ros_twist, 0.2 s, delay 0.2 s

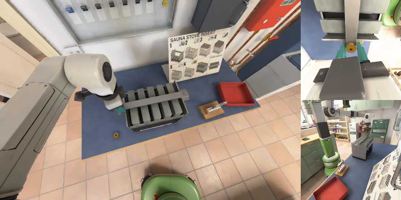R 654 335 239, 0 0 -100, -90 -45 0, 37. Camera 502 197 649, 41 1 -91, 3 -100 0

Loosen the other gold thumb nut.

twist: {linear: {x: 0.000, y: 0.000, z: 0.002}, angular: {x: 0.00, y: 0.00, z: -2.20}}
gripper: {position: 0.037}
